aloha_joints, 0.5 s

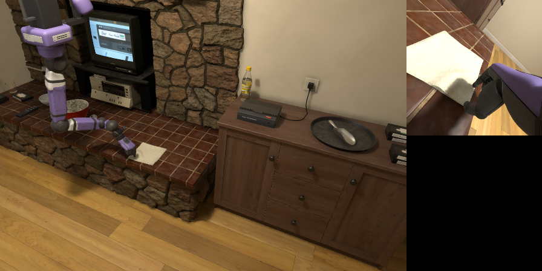R joints 24 -17 97 54 -49 13, 187 -254 31, 0 2 -100, 3 -100 -2, 21, tips 15 20 122, 15 75 123, 6 36 87, -9 31 78, -18 32 70. Torso joints 148. Base. Camera -970 -1345 1241, 75 35 -56, 45 -89 3
[0.423, -0.293, 1.698, 0.938, -0.862, 0.233, 0.22, 0.015, 0.020, 0.122, 0.015, 0.075, 0.123, 0.006, 0.036, 0.087, -0.009, 0.031, 0.078, -0.018, 0.032, 0.070, 0.148, 0.000, 0.000, 0.000]

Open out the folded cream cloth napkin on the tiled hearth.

[0.443, -0.288, 1.641, 0.873, -0.826, 0.294, 0.22, 0.015, 0.020, 0.122, 0.015, 0.075, 0.123, 0.006, 0.036, 0.088, -0.009, 0.031, 0.078, -0.018, 0.032, 0.071, 0.148, 0.000, 0.000, 0.000]
